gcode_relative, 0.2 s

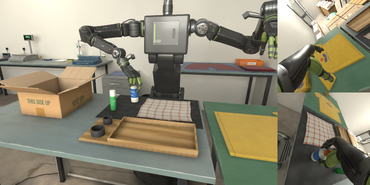R 323 -148 82, 0 -1 -100, 45 89 -1, 37, tips 15 21 124, 24 72 125, 6 73 125, -10 40 61, -21 40 55. L 371 476 292, 0 0 -100, -100 0 0, 96, tips 15 12 123, 23 -106 124, 6 -106 125, -10 -40 67, -22 -39 60. Base. Camera 1274 119 373, -92 -23 -31, -24 97 -1

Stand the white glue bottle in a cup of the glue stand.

T1 G91 G1 X1.0 Y-0.2 Z17.4 A0.0 B0.0 C0.0 S21.9
T1 M100 (ring) 0.1 0.0 -1.3
T1 M100 (little) -0.3 0.2 -1.5
